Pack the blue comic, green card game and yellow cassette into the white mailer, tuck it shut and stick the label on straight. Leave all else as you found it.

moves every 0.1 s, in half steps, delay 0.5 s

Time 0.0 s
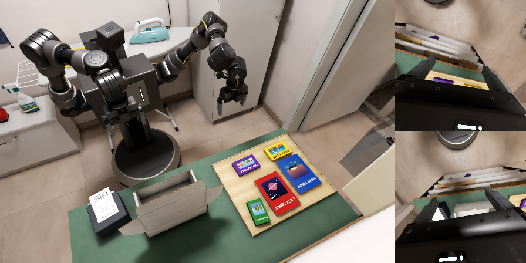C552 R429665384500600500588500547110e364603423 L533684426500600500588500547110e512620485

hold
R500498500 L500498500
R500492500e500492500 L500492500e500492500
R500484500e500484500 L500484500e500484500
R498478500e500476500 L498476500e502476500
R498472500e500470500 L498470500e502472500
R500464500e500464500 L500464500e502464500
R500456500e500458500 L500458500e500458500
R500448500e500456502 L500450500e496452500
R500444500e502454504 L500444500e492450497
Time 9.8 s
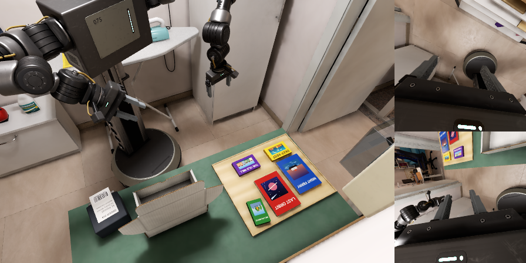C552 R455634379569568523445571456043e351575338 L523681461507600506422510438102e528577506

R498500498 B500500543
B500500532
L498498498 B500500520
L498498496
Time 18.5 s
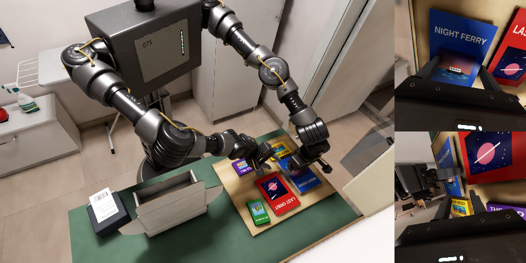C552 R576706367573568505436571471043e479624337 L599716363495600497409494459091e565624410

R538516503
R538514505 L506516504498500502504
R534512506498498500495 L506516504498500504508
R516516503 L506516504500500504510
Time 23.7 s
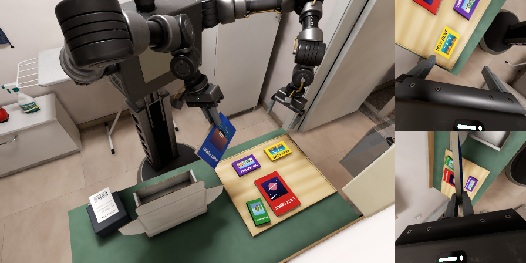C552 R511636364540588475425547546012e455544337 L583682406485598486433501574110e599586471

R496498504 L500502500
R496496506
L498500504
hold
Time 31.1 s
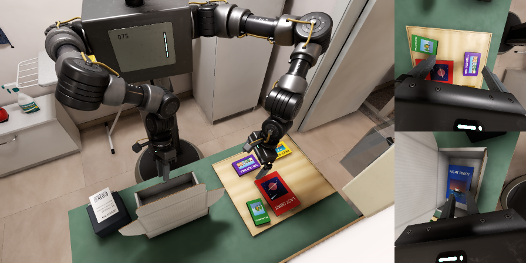C552 R458683339499589454425530559025e422579348 L546686348480598495473500596110e579589404

R429498477509458513500 L507562460
L503526484498502498500
R502498502
L508500505
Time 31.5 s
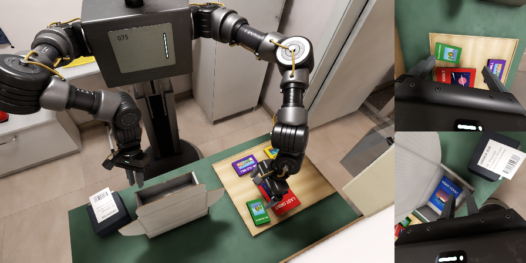C552 R436679331501593463403509520025e392574340 L551695326479598495474499597110e562599387

hold
L498500498
hold
hold
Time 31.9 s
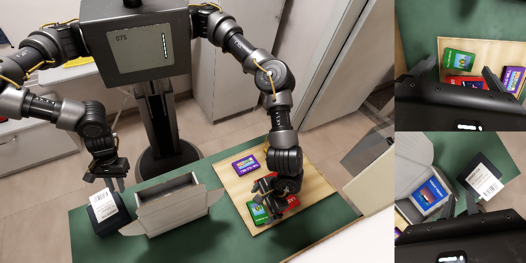C552 R426679327503594467400504502025e379575340 L552703321480598495475500597110e555607382

R500500500 L500500498
R500500500 L500502498
hold
L498500498
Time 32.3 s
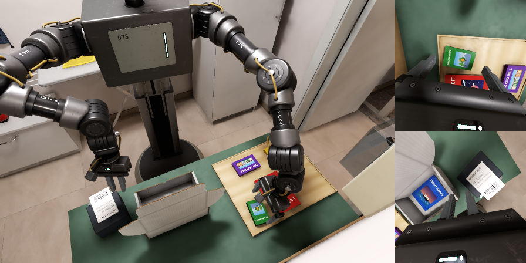C552 R427679328502594467400503502025e379575340 L552703321480598495475500597110e555607383

R498500500
hold
L500504502
L502532502500498500500
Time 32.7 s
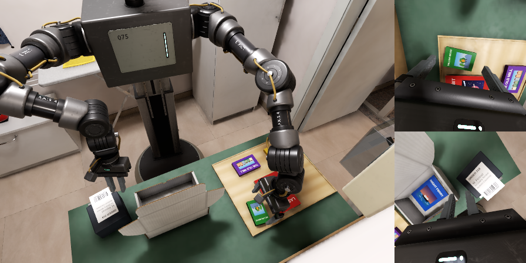C552 R427679327502594467400503502025e379575340 L552703320480598495475500597110e554607382

L502562504500498500496
L502570504
L502558502
L500536500500500500496
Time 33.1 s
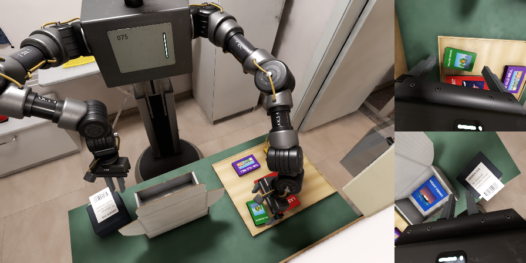C552 R426679327502594467400503502025e378575340 L552703320480598495475500597110e554607382

L500518500
L500504500500500500496
hold
L500500500500500500496
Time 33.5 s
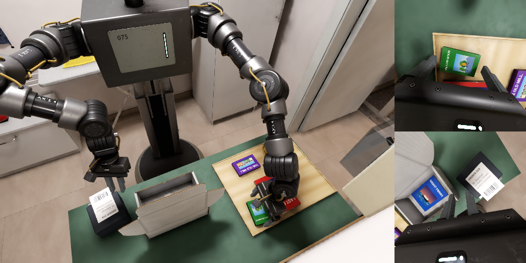C552 R426679327502594467400503502025e378575340 L552714321480598495474500597106e551615382

hold
L500500500500500500496
hold
L498500502500500500496
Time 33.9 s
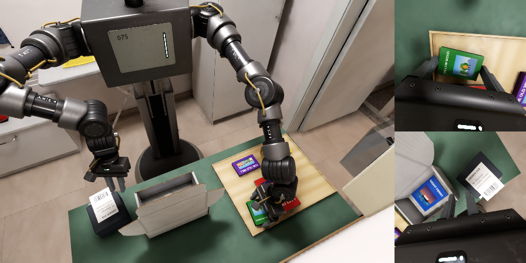C552 R426679327502594467400503502025e378575340 L552718321480598495474500597098e548620381

hold
hold
L500490500
L500472500
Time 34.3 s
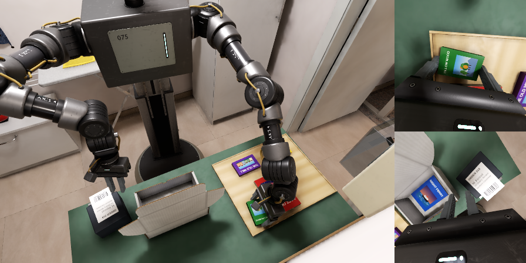C552 R426679327502594467400503502025e378575340 L553718321480598495474500597092e548620381

L502446498
L502426500
L500414502
L500410502
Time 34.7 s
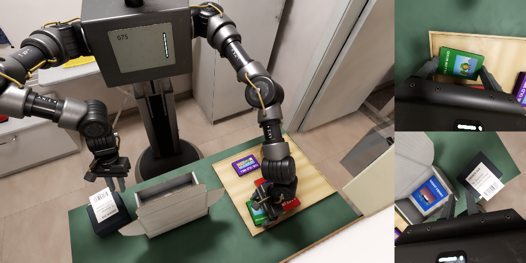C552 R426679327502594467400503502025e378575340 L552718321480598495474500597092e549620381

L498430502
L500462500
hold
hold
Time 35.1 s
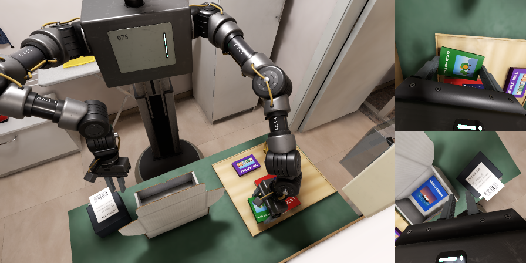C552 R426679327502594467400503502025e378575340 L553704321480598495474500596092e555608382

hold
hold
hold
L500498502
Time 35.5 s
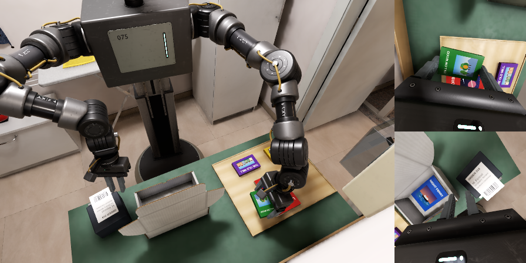C552 R426679327502594467400503502025e378575340 L552695321480598495474500597092e557601383

L502500504
hold
hold
L500498500
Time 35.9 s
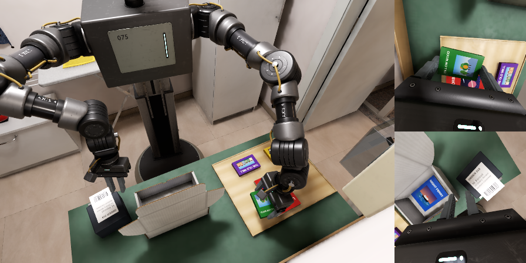C552 R426679327502594467400503502025e378575340 L553695321480598495474500597092e556601383

hold
L494498506
L460494533500496500500e540492525
L423488565e565486545
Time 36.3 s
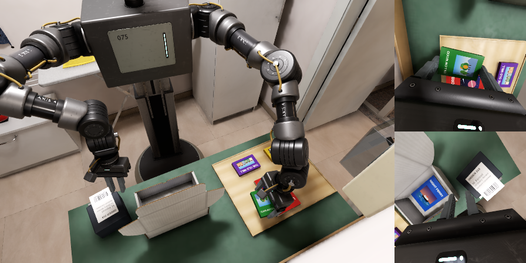C552 R426679327502594467400503502025e378575340 L553695321480598495474500597092e557601384

L402482582500496500500
L398480585500494502500
L392480583500494502500
L391484577500494502500
L386488560502494500500
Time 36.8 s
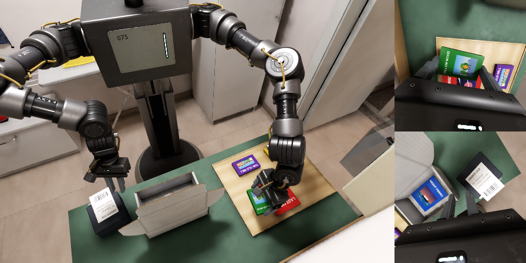C552 R426679327502594467400503502025e378575340 L547695325480598495472500596092e560600385

L377490542502494500500
L373494507502494500500
L376500473500494502500e408502438
L379504446500494502500e396506437
